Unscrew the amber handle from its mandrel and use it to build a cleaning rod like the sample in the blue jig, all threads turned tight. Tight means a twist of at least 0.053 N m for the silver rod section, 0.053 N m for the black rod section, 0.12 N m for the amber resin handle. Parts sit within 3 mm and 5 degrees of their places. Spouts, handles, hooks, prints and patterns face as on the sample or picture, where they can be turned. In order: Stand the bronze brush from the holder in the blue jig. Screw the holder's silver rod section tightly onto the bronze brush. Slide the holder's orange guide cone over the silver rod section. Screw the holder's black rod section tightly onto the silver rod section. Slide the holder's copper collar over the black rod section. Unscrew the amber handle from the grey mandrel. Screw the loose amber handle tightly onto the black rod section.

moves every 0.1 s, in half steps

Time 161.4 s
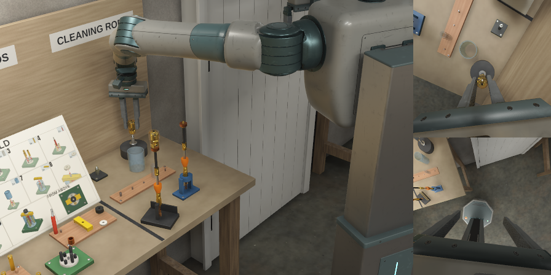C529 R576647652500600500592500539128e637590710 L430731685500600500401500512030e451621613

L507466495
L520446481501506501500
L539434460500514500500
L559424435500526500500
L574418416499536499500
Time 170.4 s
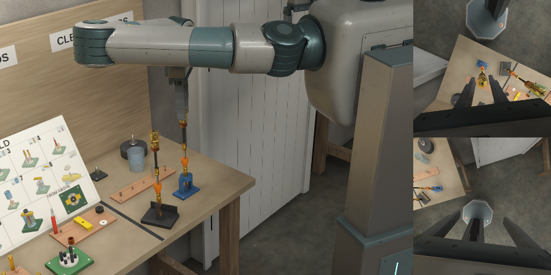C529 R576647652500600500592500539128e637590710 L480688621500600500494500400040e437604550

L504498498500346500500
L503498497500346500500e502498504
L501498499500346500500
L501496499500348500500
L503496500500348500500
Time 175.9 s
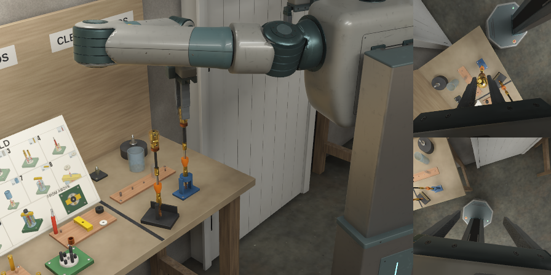C529 R576647652500600500592500539128e637590710 L480688622500600500530500405030e437604551

L503496497500652500500
L503496500500652500500
L503496500500654500500
L503496500500654500500e500496506
L503496500500654500500
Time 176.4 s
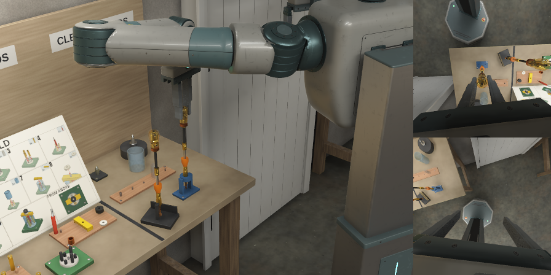C529 R576647652500600500592500539128e637590710 L480688621500600500433500426030e437604551

L504496498500652500500
L504496498500652500500e499496499
L504496498501648499500
L503496500501630499500
L503496500500604500510
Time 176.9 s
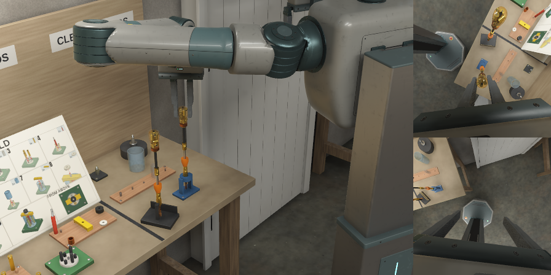C529 R576647652500600500592500539128e637590710 L480688621500600500402500518030e437604551

L504496498500568500500
hold
L503498497
hold
hold
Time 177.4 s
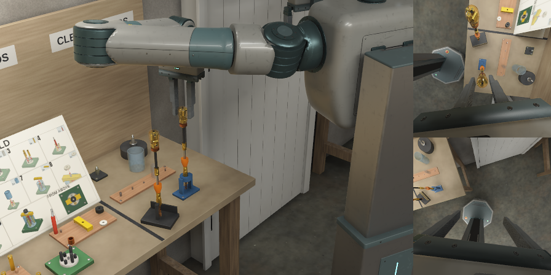C529 R576647652500600500592500539128e637590710 L480687621500600500411500546040e437604551

hold
hold
L503498500500470500500e500492506
L503498500500438500500
L503498500500400500500
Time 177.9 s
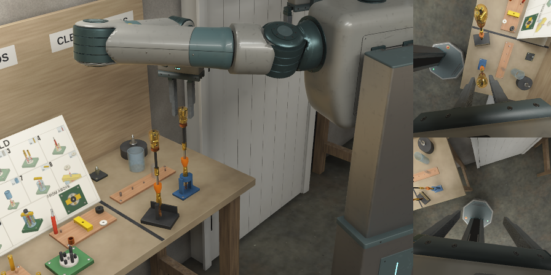C529 R576647652500600500592500539128e637590710 L480688621500600500406500534040e437604551

L504498498500374500500
L504498498501358501500e499500501
L503498497500350500500
L503496500500348500500
L503498500500348500500e500498506
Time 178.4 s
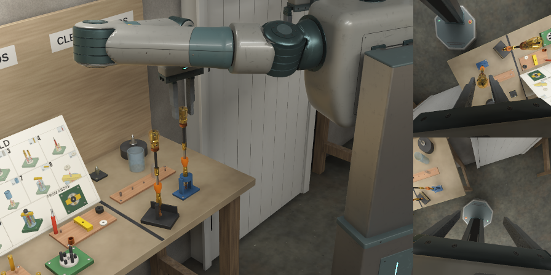C529 R576647652500600500592500539128e637590710 L480687621500600500422500437040e437604550

L503498500500348500500
L503498497500348500500
L504496498500346500500
L503496497499346501500e500498508
L504498498499346501500
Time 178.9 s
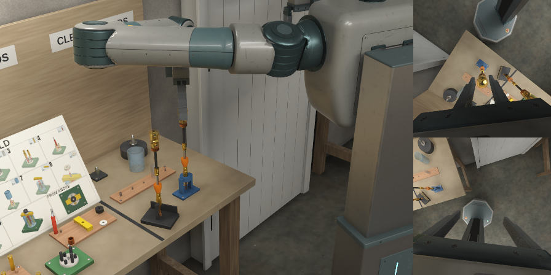C529 R576647652500600500592500539128e637590710 L480687621500600500515500401040e437605550

L503498500499348501500
L503498500500348500500e500498503
L501498499500348500500
L503498497500348500500
L503498497500346500500
